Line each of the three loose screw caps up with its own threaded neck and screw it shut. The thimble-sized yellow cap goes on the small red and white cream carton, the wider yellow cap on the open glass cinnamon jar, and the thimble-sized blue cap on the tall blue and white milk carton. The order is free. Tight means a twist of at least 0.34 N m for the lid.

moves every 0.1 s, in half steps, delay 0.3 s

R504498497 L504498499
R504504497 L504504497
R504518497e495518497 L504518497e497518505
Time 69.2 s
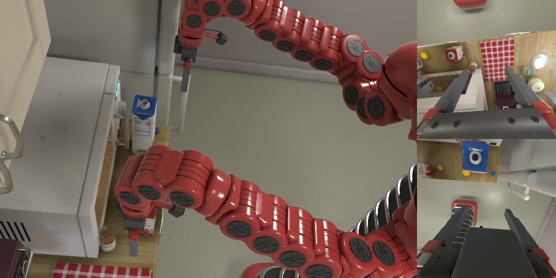C554 R512745479500600500505500600080e561683478 L489745358500600500495500400080e537680344

R502534500e493536497 L504536497e496538503
R502546500e496548499 L504548497e496550503
R502544500e496544499 L504544499e497546505
R502534500e495534497 L504532499e499534504
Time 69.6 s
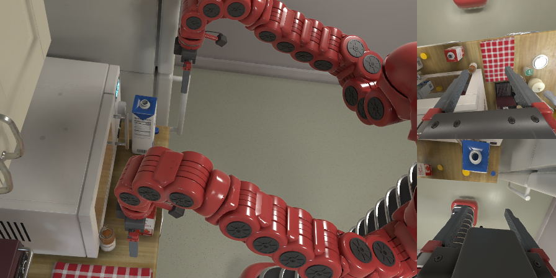C554 R513747479500600500505500600080e561684478 L489747358500600500495500400080e537681344

R504514499
hold
hold
hold
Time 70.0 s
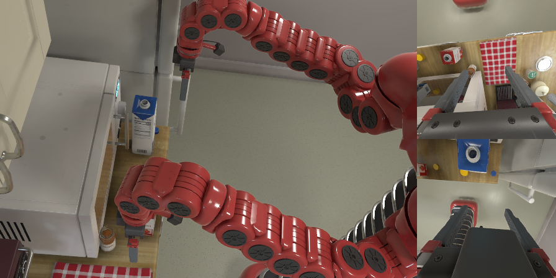C554 R512755479500600500505500600080e561692478 L489755358500600500495500400080e537690344

L504500497
hold
R501502496500498500467 L502502500500500502494
R500506488498494502500 L498506502501502508500
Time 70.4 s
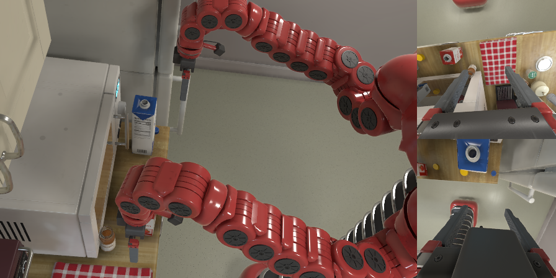C554 R512755479500600500505500600080e561693478 L489755358500600500495500400080e537690344

R497516478496488503500 L495514509502504514500
R490528465494482503500 L489524520504508526500
R484542452493474505500 L486534528505510534500
R480554438491466507500 L483544535508510539500
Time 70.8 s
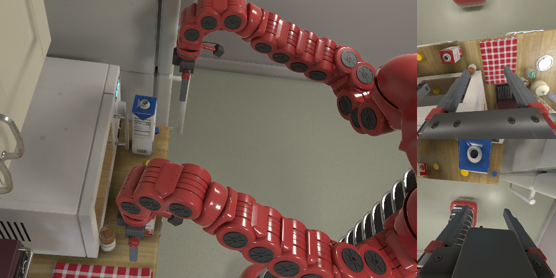C554 R512756478500600499503501600067e561694477 L489756358498600500494500400074e537691344

R482554436489464508500 L479528544508514539500
R486542450491472507500e490528485 L471502549506516538500e532602548
R491528467493480507500e494520489 L479494534502512528500e521614584
R492520477497486505500e494516491 L499520508504500515500e518630600
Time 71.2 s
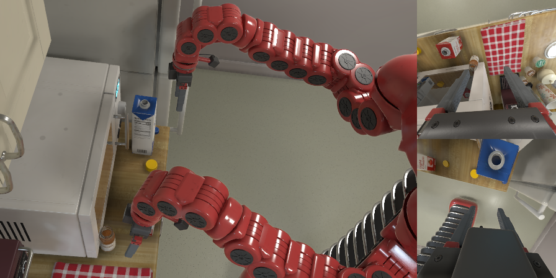C554 R509764469498600494486505599047e560699475 L485763363478598503488501401074e544703341

R492520477497486505500e493518491 L511544494503494508500e525612591
R492516475497486505500 L513542494503494506500e526578573
R493520471495486505500 L505528505500500512500e524552561
R487532457493478507500 L501524518497506523500e542558585
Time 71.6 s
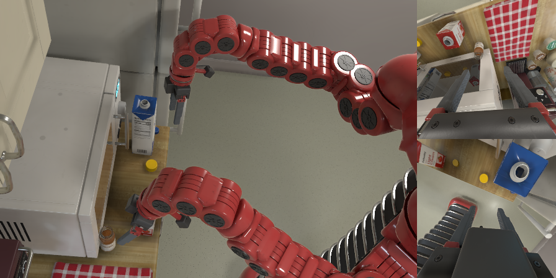C554 R507770463496599490473509596047e559704473 L482763369463593508481501402074e549718349

R481550442492468511500 L507532529495510533500e566570611
R477562431492460513500 L524544535492510538500e585582630
R475564429490460516500e491532479 L543552532486510537500e601588626
R478562426490458516500 L557552529482510537500
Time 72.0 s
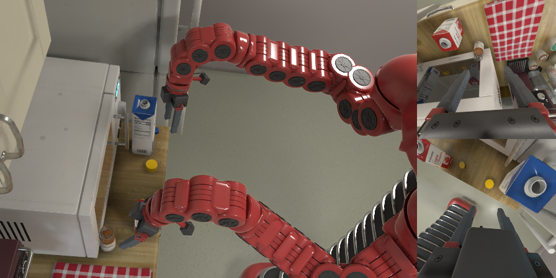C554 R504776457494599486462511592047e558708471 L482769371455589510480501402074e555730362

R476562427491460518500 L563548529478512538500
R476562423493460517500e483562468 L564546532476512538500e621606564
R476564423493460519500 L560542533476512540500
R474564425493460519500 L550540537480510542500
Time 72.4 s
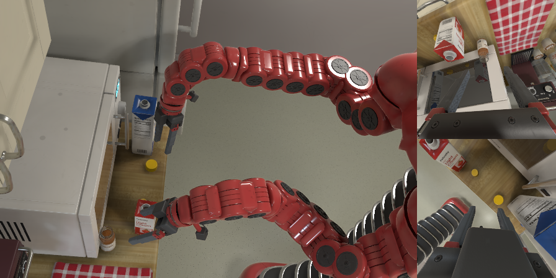C554 R499788445490597477439512578047e556714467 L489777377436576509475490404074e572745384

R474564427493462521500 L545546542484510541500e624600503
R480558434495464519500 L540552546488512542500e615600486
R481550440495470519500 L534554549493512544500e607598475
R487536455496478515500 L530554550495512543500
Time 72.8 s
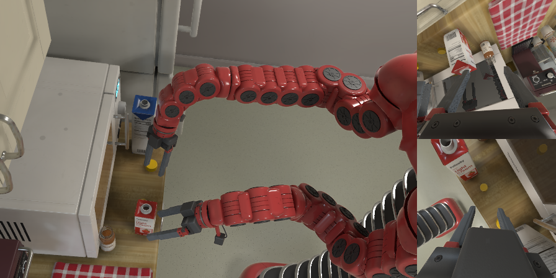C554 R494799431486594469420508560047e553725461 L499786383420560505472471408074e595762394

R491524471498486510500 L528552546496510539500
R496510485499492506500 L522540539497508531500
L518528525496506523500
L510516515476510516500
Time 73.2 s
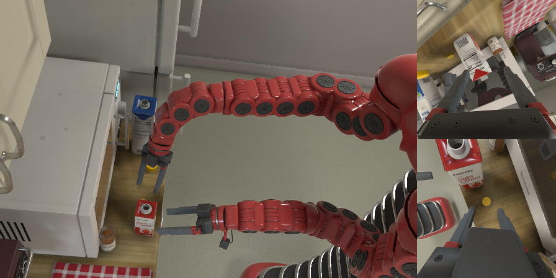C554 R491808422483592464410501544047e551733456 L505796391408538508475459412074e615778390

L505506505451516512500
L502498502421524510500
L502496500403528511500
L502496498391530513500e475546431
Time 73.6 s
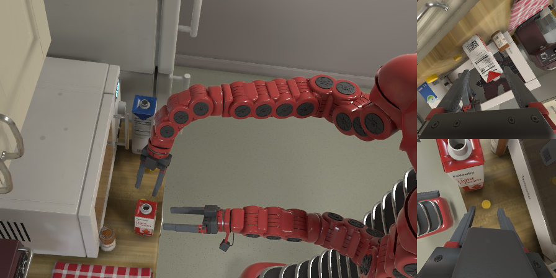C554 R490809420483591463409500542047e550735455 L507801396404526510477448418074e623787387

L502498498389530513500
L502498498389530513500
L502496500389530513500
L502498498389530513500e447506419
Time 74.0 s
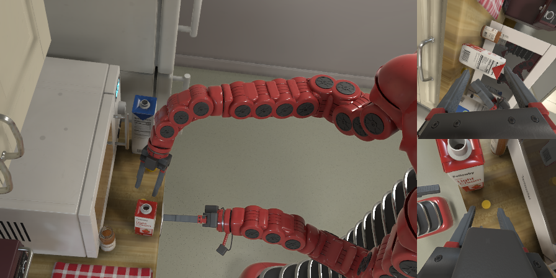C554 R490809420483591463409500542047e550735455 L507801396404526512472410467074e621796377

L502498500389528513500
L502498500389528513500
L502498500389530513500
L502500498388530511500
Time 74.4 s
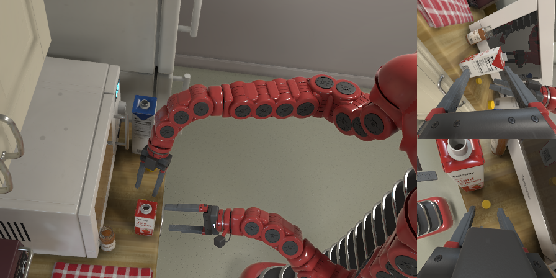C554 R490809420482591463409500542047e550735455 L507801396404526512480410538074e613800362

L502498500391530513500
L502496500403526511500e452454465
L502496500421520510500
L502498500452512505500
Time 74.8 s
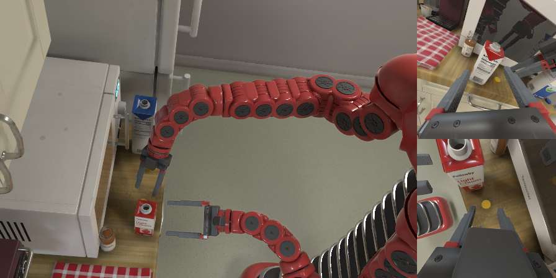C554 R490809420482591463409500542047e550735455 L507801396404526511499456590074e602795349

hold
hold
L504498497500500500500
hold
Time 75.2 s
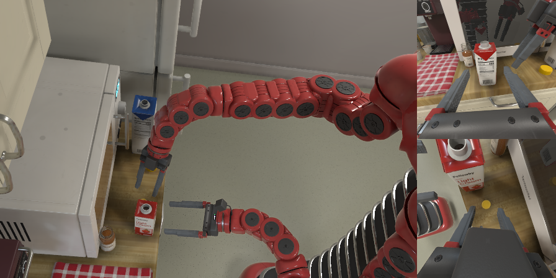C554 R490809420483591463409500542047e550735455 L507801396404525511512499599074e595788343

hold
hold
R504496497
R504494497 L504496497
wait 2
L502498500
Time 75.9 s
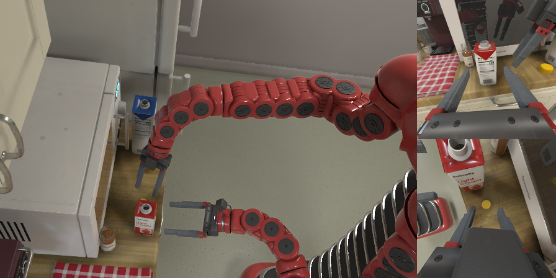C554 R491809420483591463409500542047e550735455 L507801396404526511512500599074e595787343

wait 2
R501510496 L490502502
R499522492 L478506503500498500500
R496540486 L458510505
R492548485 L447512508500498500500
R494548485 L440512507
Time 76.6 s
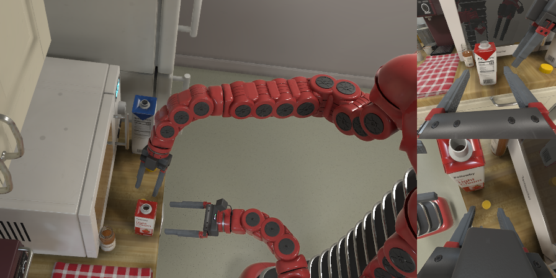C554 R491809420482591463409500542047e551735455 L507801396404526511512500599074e595787343

R494538489 L440512505
R496526490 L442512507
R499518492 L444510507
L456510505
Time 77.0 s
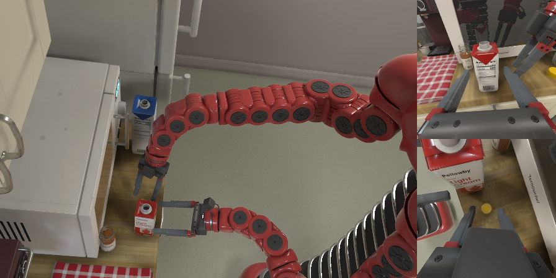C554 R489818418483591463409500542047e548740452 L498804397404526510510500599074e590788347

L470508503
R502498500 L486504500
hold
hold
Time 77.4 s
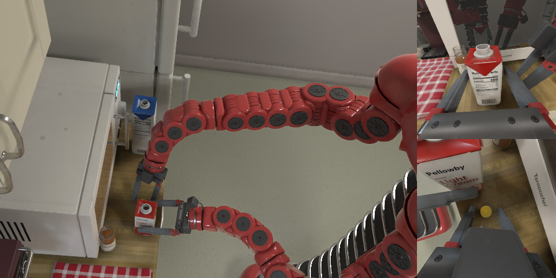C554 R488822416483591463409500542047e547743450 L488806398404526510510500599074e585788352

R504498499500500500496 L502496500500500500496
hold
R502498500500500500496 L500498500500500500496
R502496500500500500496 L500498500500500500496
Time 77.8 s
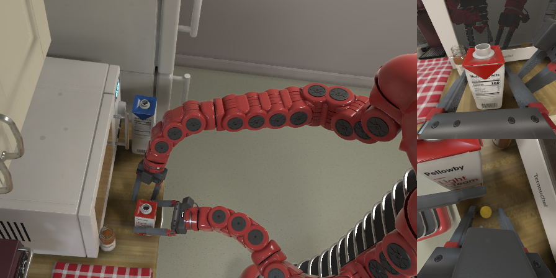C554 R488822416483591463409500542047e547743450 L486807398404526510510500599074e584788353

hold
R502496500500500500496 L502496500500500500496
R502498500500500500496
L502498498500500500496
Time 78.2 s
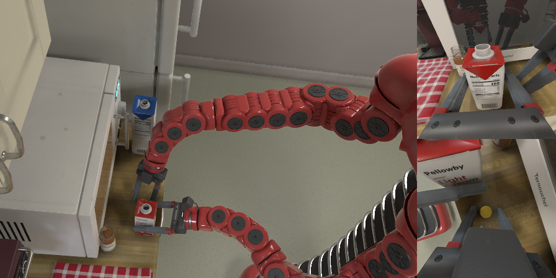C554 R488822416483591463409500542042e547743450 L485807398404526510510500599066e584788353

R504498497500500500496 L502498498
L502498498502500500496
R504496497500500500496
R502496500 L502496500500500502496
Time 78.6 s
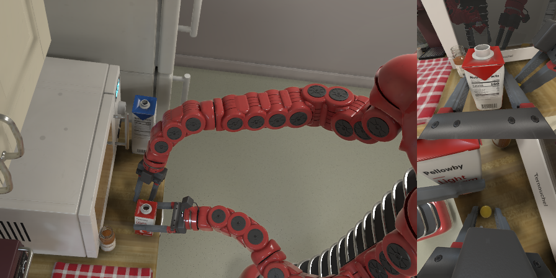C554 R488822416483591463409500542035e547743450 L485807398404526510510500599058e584788353

R502496500500500502496
L502498500500500500496
R502498500500500500496 L502498500500500500505
R504498499500500500505
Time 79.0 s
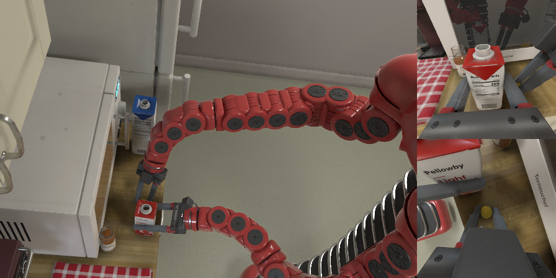C554 R488822416483591463409500542027e547743450 L485807398404526510510500599054e584788353

hold
hold
hold
L502494500
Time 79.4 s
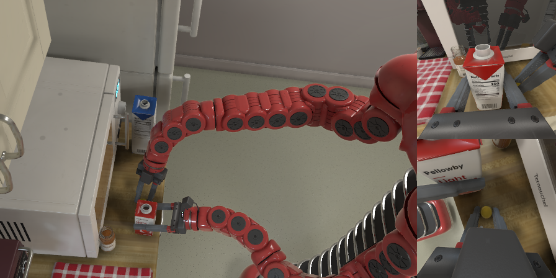C554 R488822416483591463409500542027e547744450 L485807398404526510510500599054e584788353

R502496500 L504488497
R502490500 L505478495
R502482498 L508470489
R503464493504496497500 L514464475500498500500
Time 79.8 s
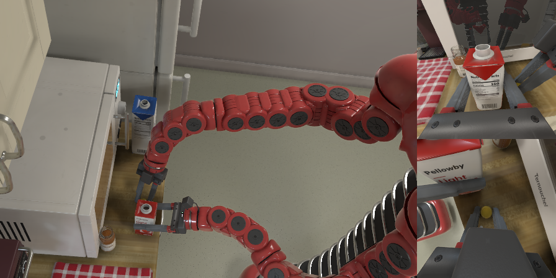C554 R488822416482591463409500542027e547743450 L485807398404526510510500599054e584788353

R502446488506492497500 L524466458
R501422480511484494500 L532474446500496500500
R500406474515478494500 L535480442500496502500
R501394467517472491500 L529486451500496502500
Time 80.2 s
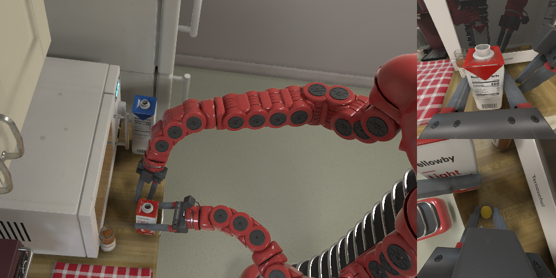C554 R488820416483592463409500542027e547742450 L487803397404526510510500599054e584786351

R505392465517470489500 L518490463
R507392456513468490500 L509494478
R514400445507468491500
R526410431499466494500e480436450
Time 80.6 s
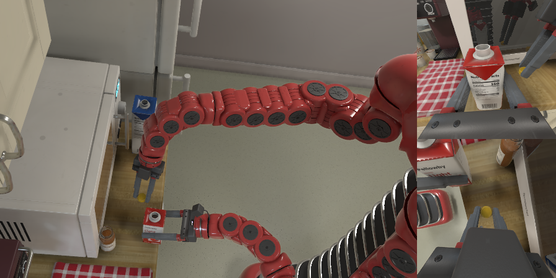C554 R488805412490595469405500531027e543731444 L492799387404526508508500600054e587783341

R540424421489466498500e497440466 L504498499e498502502
R547440416484466502500e509464482 Le501508506
R550450417481470505500e515488492 L504496501e501506506
R545466426481474505500e515504494
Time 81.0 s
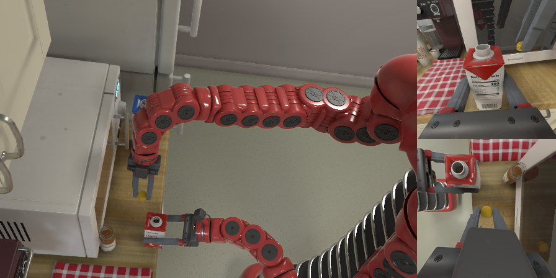C554 R489787403501596473401504512027e537717434 L493799385404526507507500600054e588783339

R535478442482480503500e510510496 Le496500503
R523492464488488502500 L502496500
R513500482494494501500
hold
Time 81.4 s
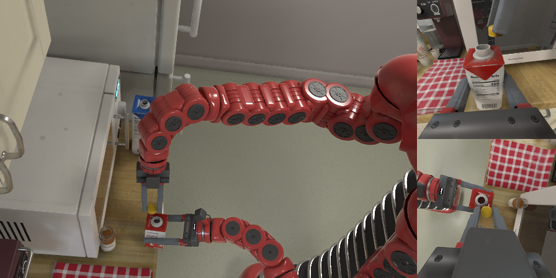C554 R497778388504593465400501492027e540713432 L493799385404526507507500600054e588784339

hold
R504498499
hold
hold
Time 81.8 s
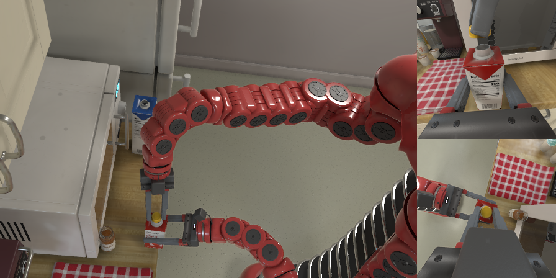C554 R500777383505592460401500486027e541714431 L493799385404526507507500600054e588783339

hold
hold
R504498501
hold
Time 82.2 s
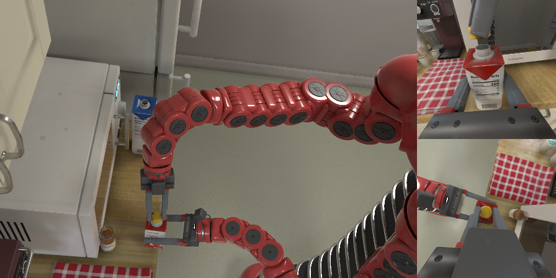C554 R500777383505592460401500486027e541714431 L493799385404526507507500600054e588783339

hold
hold
R504504501498500500490
R505510503
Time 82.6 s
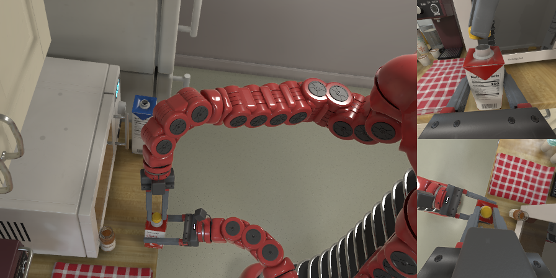C554 R500777383505592460401500486027e541714432 L493799385404526507507500600054e588783339

R505514503
R505512503
R504510501
R502508500
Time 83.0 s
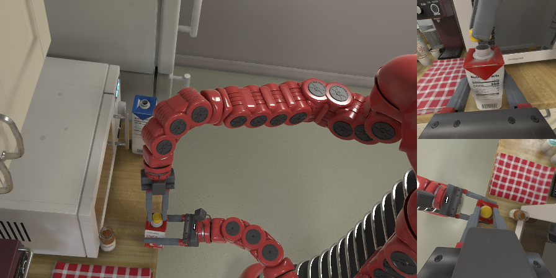C554 R500778383506591460401500486026e542716432 L493799385404526507507500600054e588783339

R502506500
R500502500
R502500500
R504498497
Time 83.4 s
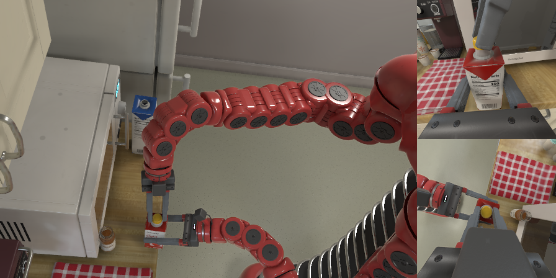C554 R500781384506591459401500486026e542717432 L493799385404526507507500600054e588783339

R506498499
R506498501
R505500503
R503500504
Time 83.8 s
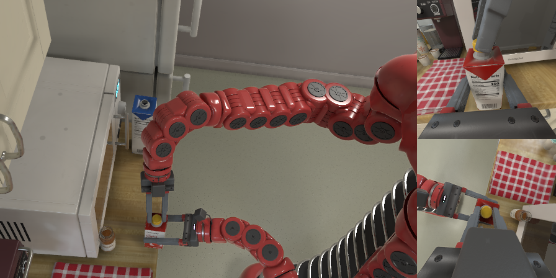C554 R500781383506591459401500486026e542717432 L493799385404526507507500600054e588783339

R502502502
R502502500
hold
R504500499502500500500
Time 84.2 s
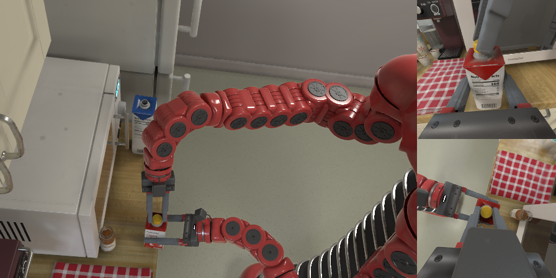C554 R500782384505591459401500486026e542718432 L493799385404526507507500600054e588783339

hold
hold
R504498499502500500514
R502498500504500501500
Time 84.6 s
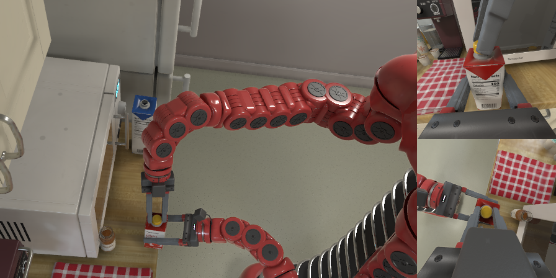C554 R500782384505591459401500486026e542718432 L493799385404526507507500600054e588783339

R502498502514500502500
R502498502523500503500e496470460
R504496501531500505500e497470444 Le499504504
R502498502535500505500
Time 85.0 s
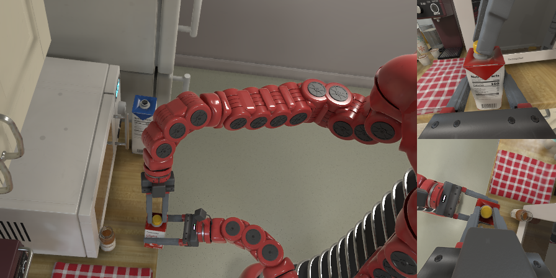C554 R500782384505592460401500486033e542718432 L493799385404526507507500600054e588783339

R502498502535500507500e501470431
R503502504535500507500e501484429
R503500504533500505500e502496435
R503500504529496504500e498500436
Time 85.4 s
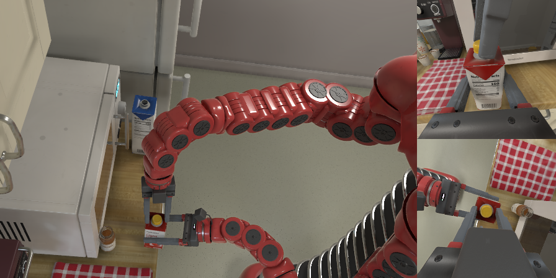C554 R500782384503597476401500486040e542712424 L493799385404526507507500600054e588784339

R503500504519476503500
R504498501510450502500
R504500501502426502500
R502498502500412502500
